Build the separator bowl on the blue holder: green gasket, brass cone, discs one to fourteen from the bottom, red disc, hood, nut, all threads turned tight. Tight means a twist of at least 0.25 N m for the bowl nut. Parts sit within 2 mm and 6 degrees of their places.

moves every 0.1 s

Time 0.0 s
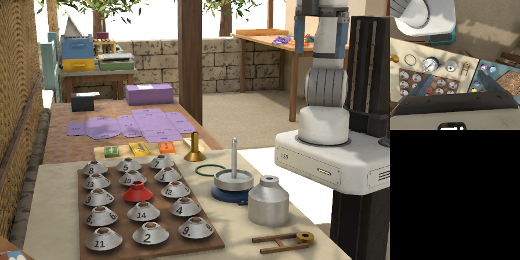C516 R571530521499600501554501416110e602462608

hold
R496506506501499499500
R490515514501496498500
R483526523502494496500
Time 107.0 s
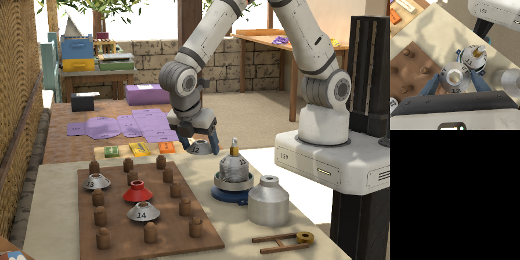C516 R508592550523587544589500455076e550480563

R540471511501489500500
R543481511501488500500
R540493510500490499500
R532503508500492499500
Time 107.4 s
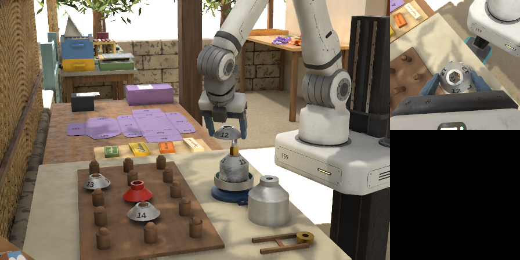C516 R525586554516587547595500469076e566470569

R518509505500495499500
R506511501
R500507500
hold
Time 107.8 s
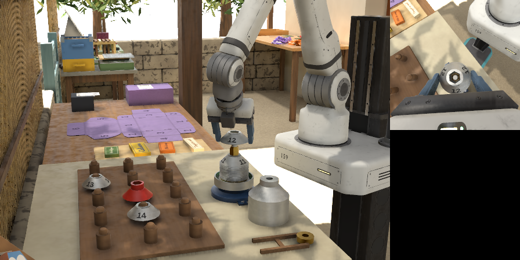C516 R528589555515587548596499472076e567470569

R500500500
hold
R500502500
R500509500
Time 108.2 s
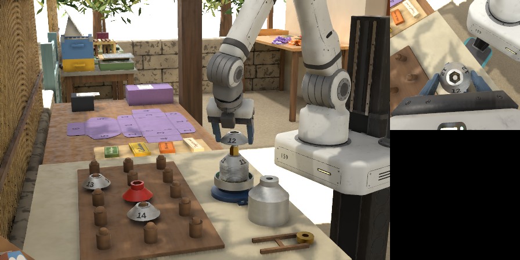C516 R528590555515587548596499472076e567470569

R501517500
R500521500
R500520501
R500516501
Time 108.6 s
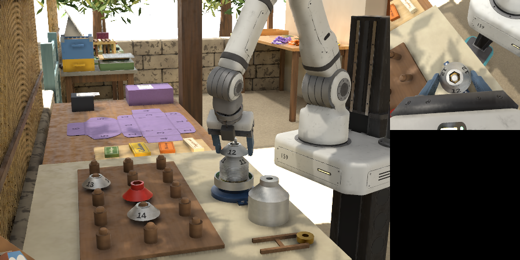C516 R528598555515587548596499472076e563473565

R500514500
R500511500
R500509500500500501513
R500505500
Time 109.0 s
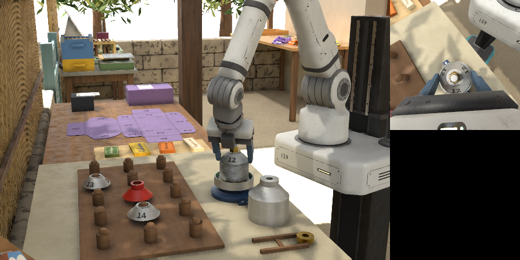C516 R528603555514587548596500472076e560475562

hold
hold
hold
hold
R498486500
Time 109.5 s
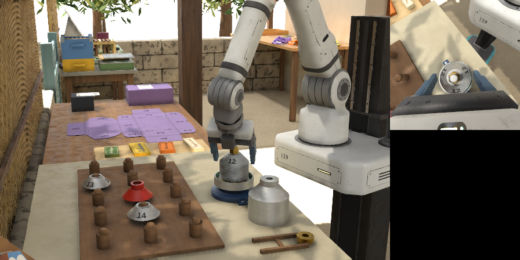C516 R528603555514587548596500472089e560476562

R495471500
R487458501
R477456502
R463470502
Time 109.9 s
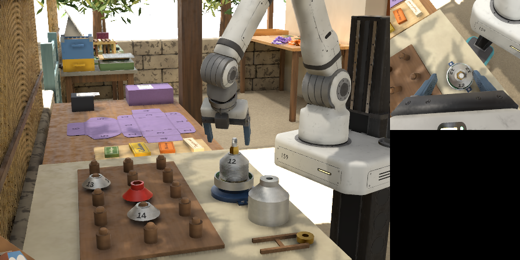C516 R523588555514587547596500472089e565471569

R453488502501501499500
R447505502
R446514503500501500500
R447518503500501501500
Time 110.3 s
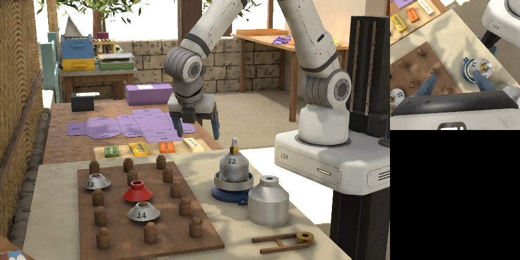C516 R502587556516587548596499470089e553477567

R447518503500501501500
R446519502
R446519503500501501500
R447519503
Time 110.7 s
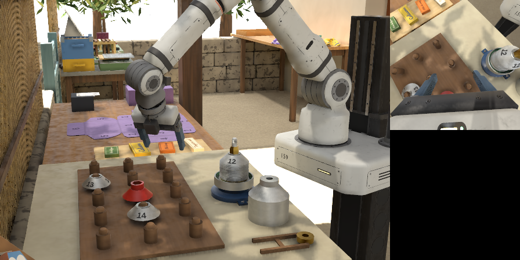C516 R479595558516587547595499469089e537489564

R447518503500501501500
R446518502
R446519502500501501500
R447519502
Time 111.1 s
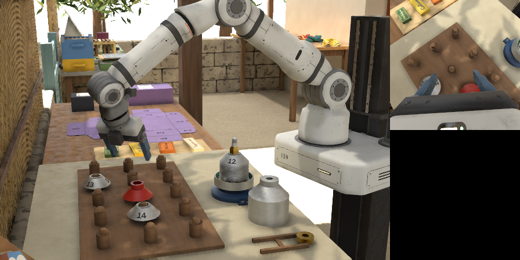C516 R456602559517587547594500467089e521506563

R448519502
R453517502500501500500
R461516502
R477515501500500501500
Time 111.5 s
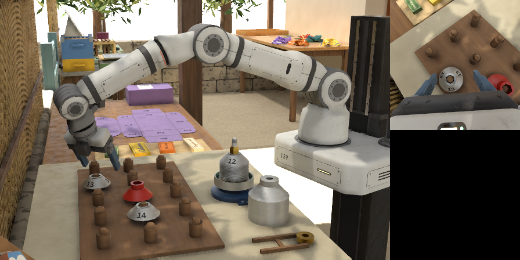C516 R437609560518586547594499465089e509529563

R491513500
R499507500
hold
hold
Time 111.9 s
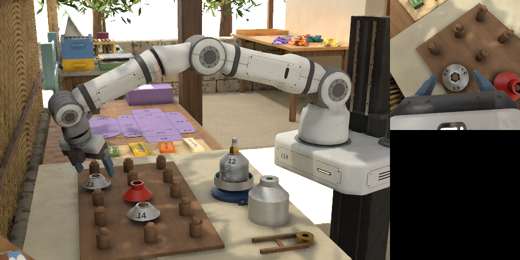C516 R434613561517587547594500466089e508534563

hold
hold
R500510500
R500520500500501500500
R500522501
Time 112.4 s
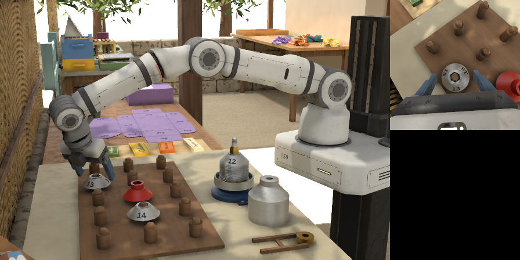C516 R434617560517587547594500465089e507536563

R500515501
R501507500
hold
hold
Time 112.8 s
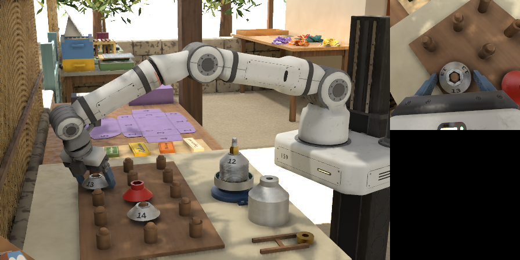C516 R435621561518587547594500465089e507539562

R500499500500500500477
hold
hold
hold
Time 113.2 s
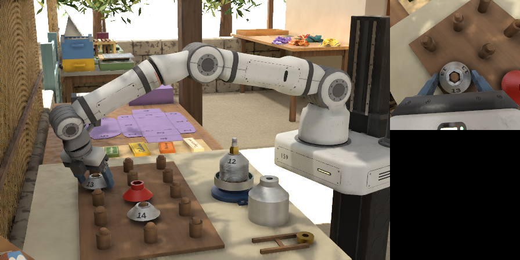C516 R434621560518587547594500465077e507539562

hold
hold
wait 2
R500486500
R503473500
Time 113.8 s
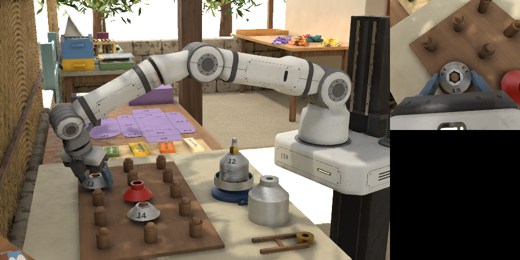C516 R434619560518586547594500465076e507538563

R518468500
R535471499500499500500
R546475498
R551479497
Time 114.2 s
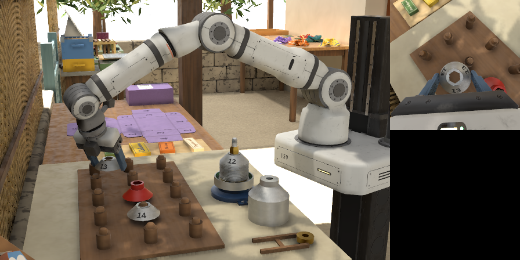C516 R447607560516587547594501466076e515516563

R553482497500499499500
R553482497
R553481497500499499500
R552482497
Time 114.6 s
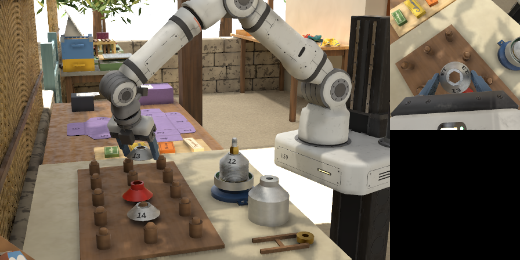C516 R469600559516587547595500468076e529496563

R552482497500499500500
R552482497
R552481497500499499500
R552482497
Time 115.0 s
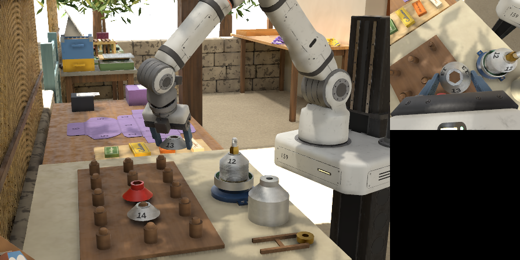C516 R491592557515587547595500469076e545482565

R552482497500499499500
R552482497
R553485496500499499500
R551489497
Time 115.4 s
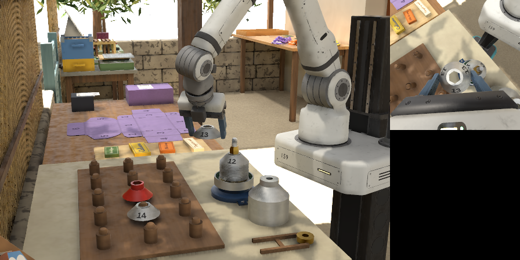C516 R513585556514587548596500471076e561472569

R545499497
R535509498500499500500
R519514498
R507512499
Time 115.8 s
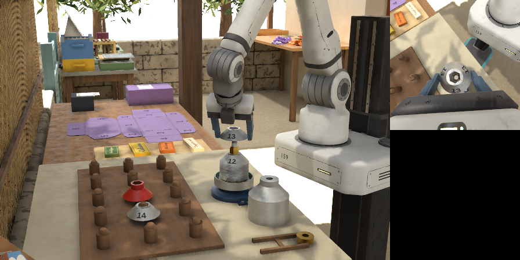C516 R528587555513587548596500472076e569470570

R500507499
hold
R500500500
hold
R500501500
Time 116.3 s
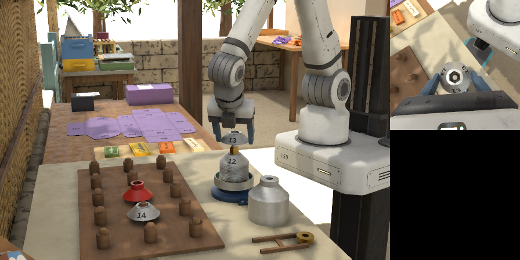C516 R528589555514587548596500472076e568470569

R500508500
R500516500501500500500
R499520500
R500519500
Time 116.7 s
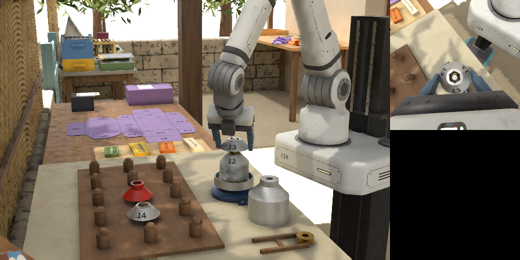C516 R528595555514586549596500472076e564472566

R500516500
R500512500
R500509500
R500508500500500500513
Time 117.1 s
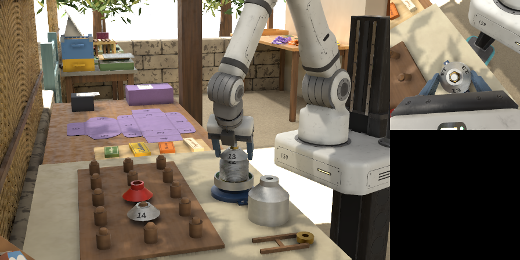C516 R528601555514586549596500472076e561475563

hold
hold
hold
hold
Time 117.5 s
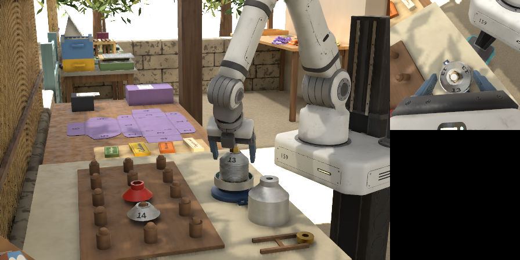C516 R528602555514586549596500472089e560475562

hold
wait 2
R498486498
R493474495500499500500
R479479484499497500500
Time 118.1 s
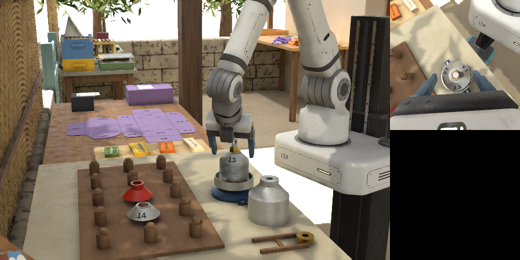C516 R527596554514586549596500473089e563473564

R463493473500496500500
R454505466500495500500
R454511466500494500500
R456514467500494500500
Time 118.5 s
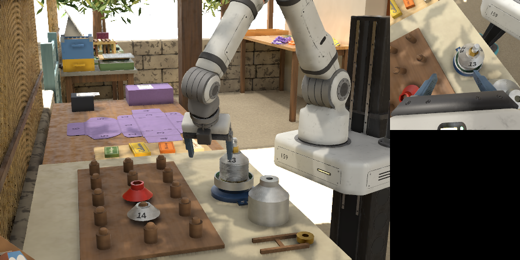C516 R509596541510586549598500480089e554481557

R455516466500494500500
R454517466500494500500
R455517467499494501500
R455516467499494501500
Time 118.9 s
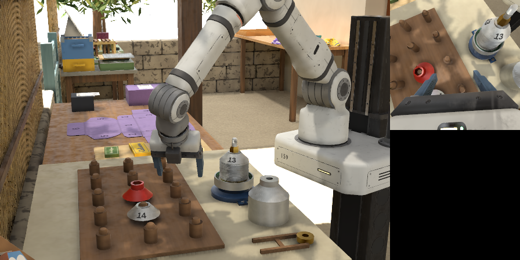C516 R490603527507586550599499488089e542495546

R456516467499494501500
R460515470500495501500
R467514475500496500500
R480513485
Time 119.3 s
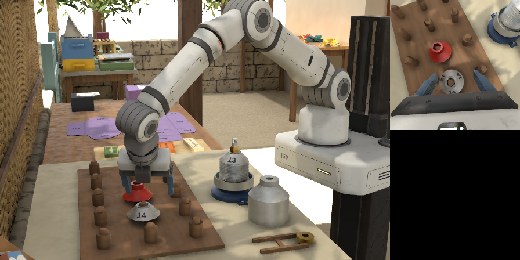C516 R473609515503586550600499495089e533513538

R491513494499499501500
R498508499
hold
hold
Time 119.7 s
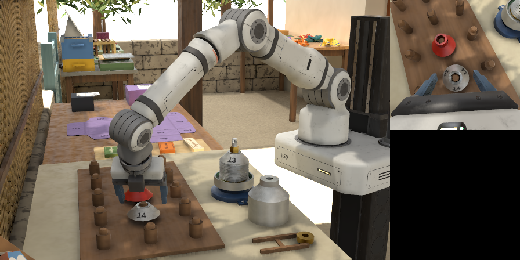C516 R471613513502587550600500495089e531516537

hold
R501510500500501500500
R500519500
R500521500500501500500
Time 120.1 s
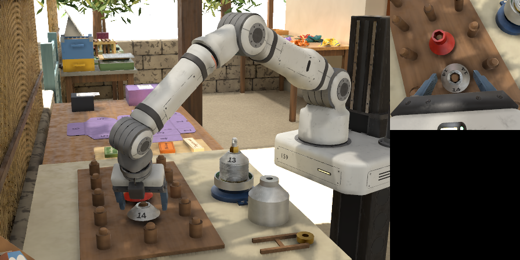C516 R471618513503587550600500495089e530519536

R500515500500501500500
R501508500
hold
hold
R500499500500500500477
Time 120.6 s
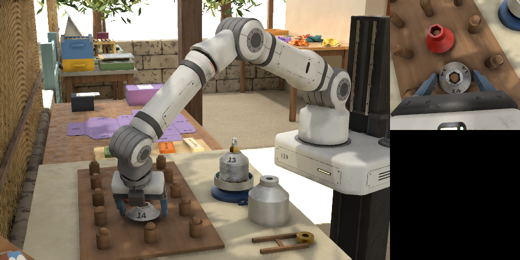C516 R471621513503587550600500494089e529521536

hold
hold
hold
hold
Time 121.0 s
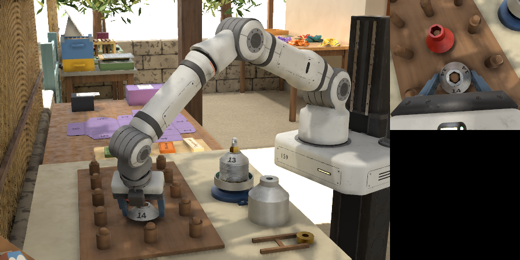C516 R471621513503587550600500494076e529522536

hold
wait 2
R501486501
R505473504
R516465512500502500500
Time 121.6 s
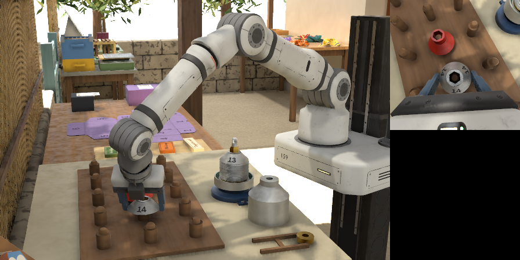C516 R472616514503587550600500494076e531517537

R528466521500503500500
R536470527500504500500
R540474529500505500500
R541476530501505499500
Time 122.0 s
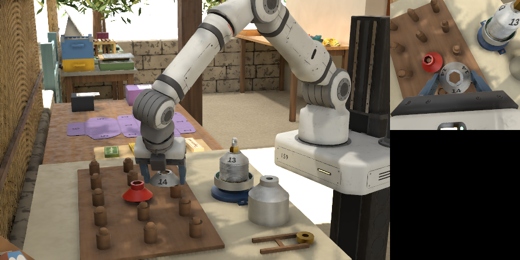C516 R486603524505587549599501488076e540498545

R541476530501505499500
R541476530500505499500
R540476530500505500500
R540477531501505500500
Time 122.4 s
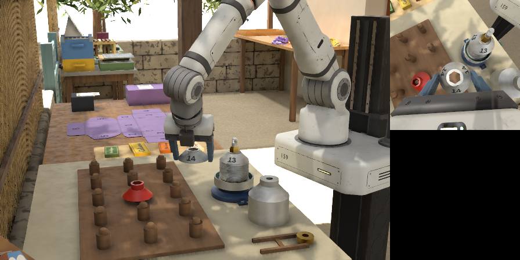C516 R503593536509587549598500482076e552483555

R541478531501505499500
R542482531500505499500
R541487530500505500500
R536496527500505500500
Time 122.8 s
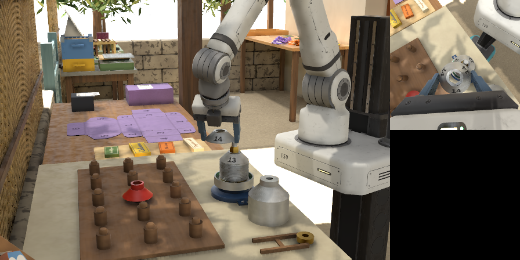C516 R520586549512587548597501475076e565472566

R528503521501504499500
R515509512
R505511504
R501508500
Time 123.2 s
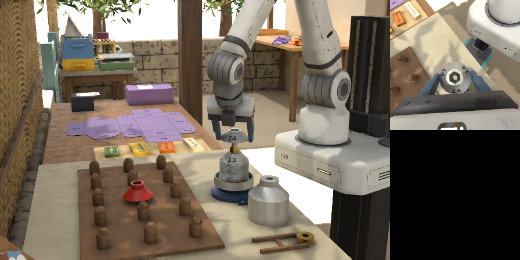C516 R528589555514586548596500472076e568470569

hold
hold
hold
R499510500
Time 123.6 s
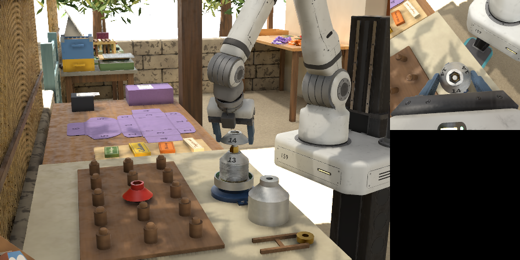C516 R528589555514586548596500472076e567470568

R500520500
R500523500
R500520500
R500515501
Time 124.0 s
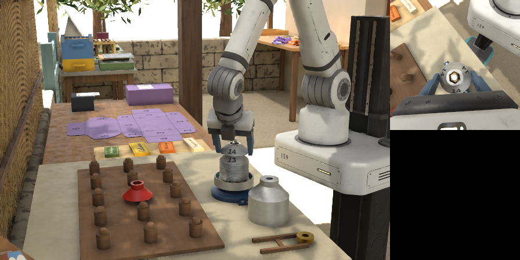C516 R528598555514586548596500472076e562474564

R500511500500500500513
R500505500
hold
hold
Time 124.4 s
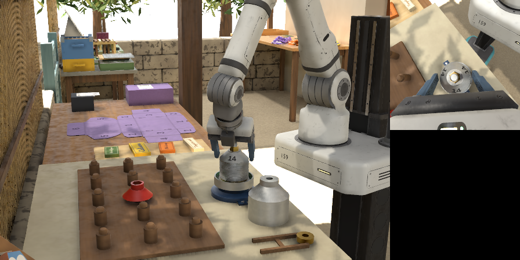C516 R528601555514586548596500472087e561475563

R500500500
hold
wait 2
R497485499
R492471498
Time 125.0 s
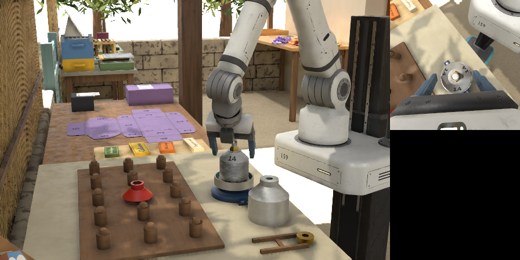C516 R527597554514586548596500472089e562474564

R480463495
R467466492500501500500
R455485489
R449506488
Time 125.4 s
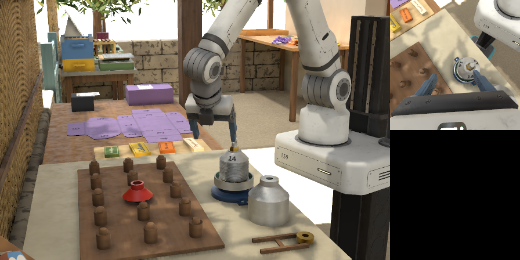C516 R512587551515587548596500471089e561473566

R447519487500501500500
R447523486
R448523487
R448524487500500501500
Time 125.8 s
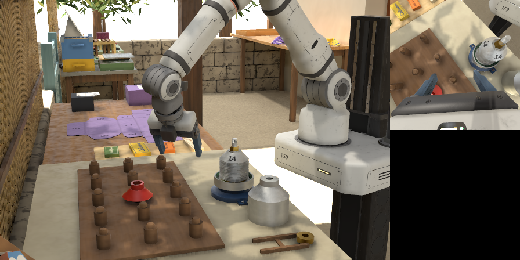C516 R490596546516587548595499470089e544486559

R447524487500501501500
R448524487
R453522489
R462520491
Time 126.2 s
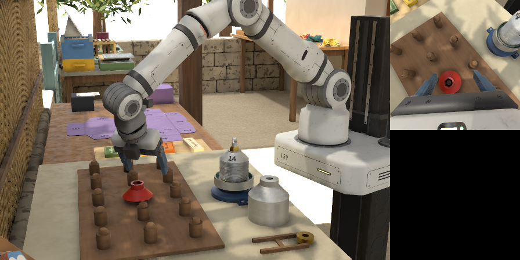C516 R469605541516586548595500468089e529503554

R477517494
R490515497
R498509499
hold
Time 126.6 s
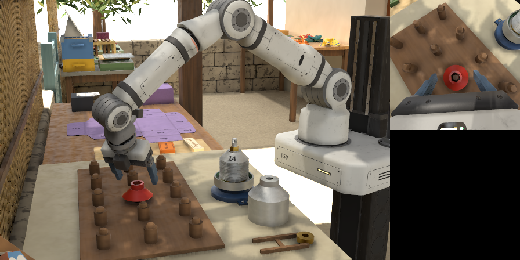C516 R465610540516586548595500469089e524511552

R501500500500501500500
hold
hold
R500507501500498500500
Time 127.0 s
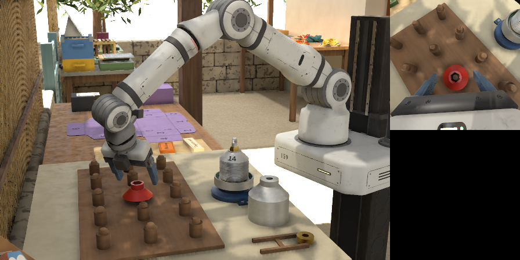C516 R465611540516586548595500468089e524511552

R500515501500497500500
R500521500
R501522500
R501517500
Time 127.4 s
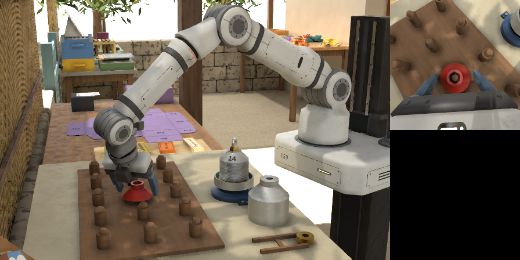C516 R465619540515586548596500470089e522515551

R500510500
R500504500
R500501500
hold
R500500500499500500477
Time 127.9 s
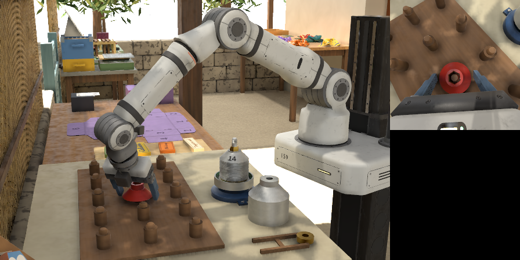C516 R465621540515586548596500470089e522516550

hold
hold
hold
hold
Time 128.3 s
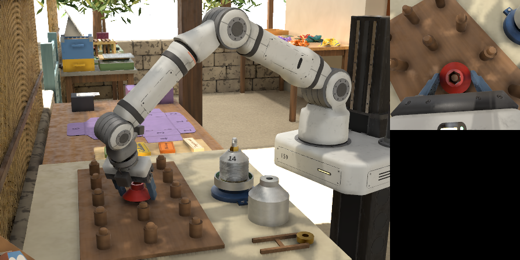C516 R465621540515587547596500470076e522516550

hold
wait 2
R502487500
R505474501
R517466504
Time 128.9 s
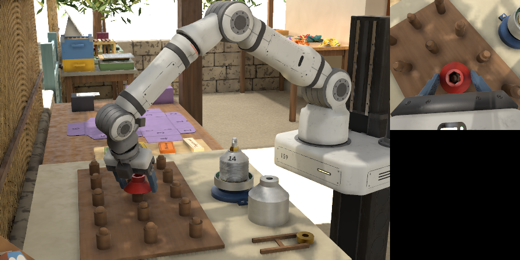C516 R467614540515587547596500470076e523512551

R530466508
R539468510
R543472511501500500500
R545475511
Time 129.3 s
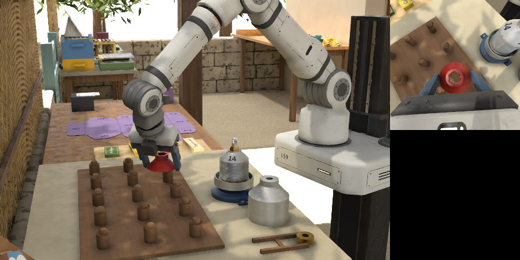C516 R483602544514587548596500471076e535495555

R546476512
R546475512500500499500
R546475512
R545476511
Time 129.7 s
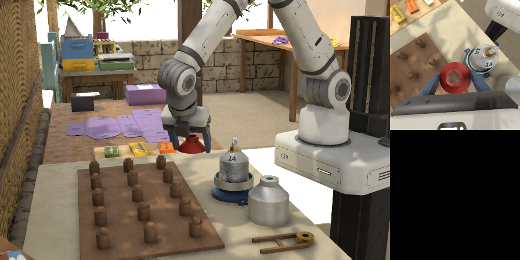C516 R503591549514587548596500471076e550481561

R545477511
R547482511
R547489512
R540498510
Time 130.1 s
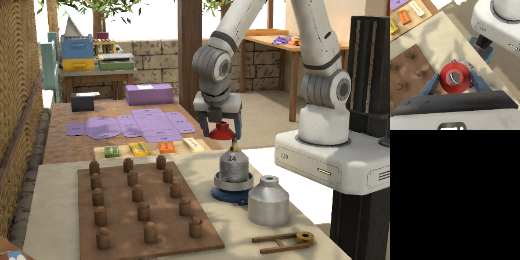C516 R522585554514587548596500471076e565471568

R530505507500499499500
R516510504
R506510501
R500507500
